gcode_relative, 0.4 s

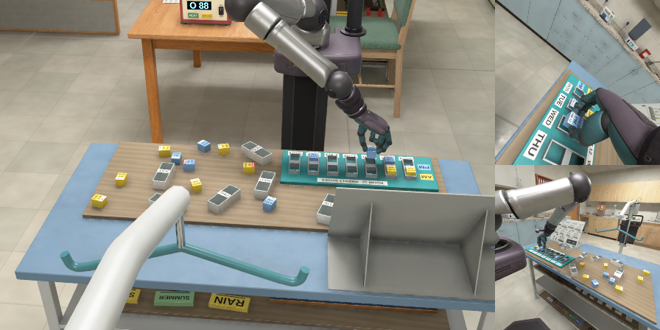R 421 210 81, 0 0 -100, -1 100 0, 21, tips 15 29 124, 23 65 126, 6 65 125, -10 42 56, -22 41 51. Base. Camera 1992 23 1037, -83 -10 -55, -11 99 0

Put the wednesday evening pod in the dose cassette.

G91 G1 X0.2 Y-0.1 Z-1.3 A0.0 B0.0 C0.0 S6.4
